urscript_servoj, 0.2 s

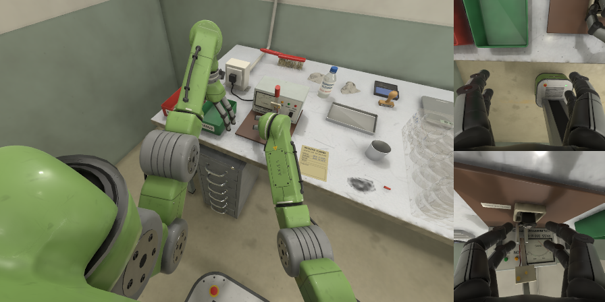R joints -35 28 24 62 143 79 87, 702 157 63, 74 22 -64, -27 96 2, 52, tips 18 -34 146, 18 34 147, -18 33 147, -18 -33 147. L joints 16 19 95 4 73 -163 147, 545 328 150, 0 0 -100, 0 -100 0, 126, tips 18 74 147, 18 -74 147, -18 -74 147, -18 74 147. Torso joints 545. Camera 102 37 606, 56 29 -77, 46 -89 0
servoj([-0.6023, 0.4963, 0.4231, 1.0901, 2.4891, 1.3816, 1.5170]) # right
rq_move(149) # right
set_thumb([0.018, -0.034, 0.146]) # right
set_index([0.018, 0.034, 0.147]) # right
set_middle([-0.018, 0.033, 0.147]) # right
set_ring([-0.018, -0.033, 0.147]) # right
servoj([0.2713, 0.3319, 1.6624, 0.0612, 1.2715, -2.8363, 2.5707]) # left
rq_move(0) # left
set_thumb([0.018, 0.074, 0.147]) # left
set_index([0.018, -0.074, 0.147]) # left
set_middle([-0.018, -0.074, 0.147]) # left
set_ring([-0.018, 0.074, 0.147]) # left
set_torso([0.545])

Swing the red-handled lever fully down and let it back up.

servoj([-0.6128, 0.4384, 0.4809, 1.1571, 2.4557, 1.4670, 1.4765]) # right
rq_move(151) # right
set_middle([-0.018, 0.034, 0.147]) # right
set_ring([-0.018, -0.034, 0.147]) # right
